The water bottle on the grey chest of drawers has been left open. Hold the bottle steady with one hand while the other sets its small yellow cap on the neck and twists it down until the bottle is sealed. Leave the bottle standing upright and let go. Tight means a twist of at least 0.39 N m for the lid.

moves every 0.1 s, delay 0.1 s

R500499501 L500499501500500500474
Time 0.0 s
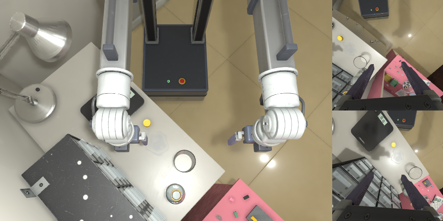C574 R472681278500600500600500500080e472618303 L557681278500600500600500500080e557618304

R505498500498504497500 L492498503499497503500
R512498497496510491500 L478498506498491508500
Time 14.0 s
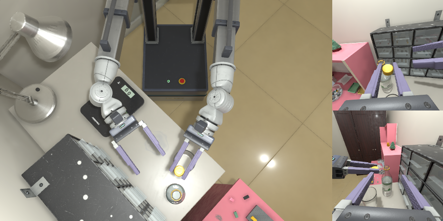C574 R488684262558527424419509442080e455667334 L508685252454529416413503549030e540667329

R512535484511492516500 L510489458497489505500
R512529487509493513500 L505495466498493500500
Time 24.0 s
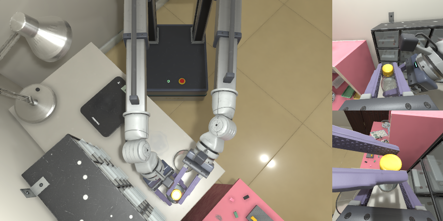C574 R508713239547573450427501432058e478667295 L504690238443536426421500561030e540667311

L497499504500529500500
L498499504500527500500
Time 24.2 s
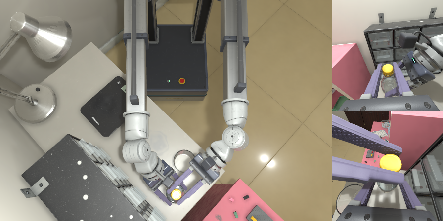C574 R508713239547573450427501432058e478667295 L504690239432536436431500573030e547667304

L498499504500524500500
L498499504500523500500
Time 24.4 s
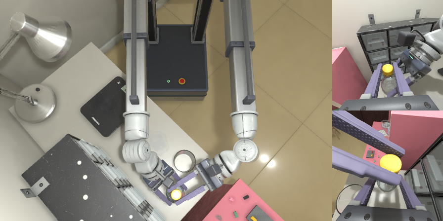C574 R508713239547573450427500432058e478667295 L503690239419536454451500587030e553667296

L499499504500522500500
L499499504500519500500
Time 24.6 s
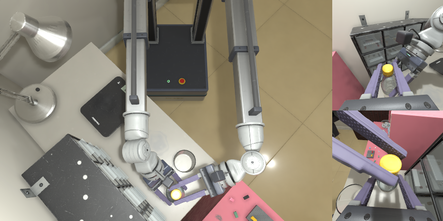C574 R508713239547573450427501432058e478667295 L503690240413536467465500594030e557667288

L499499503500516500511
L500499503500509500500
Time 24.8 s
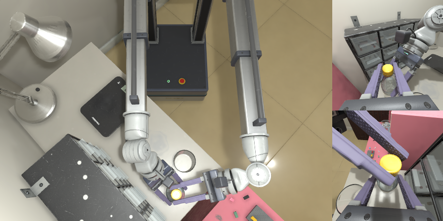C574 R508713239547573450427500432058e478667295 L503690240410536476475500597030e559667280

L500499502
hold
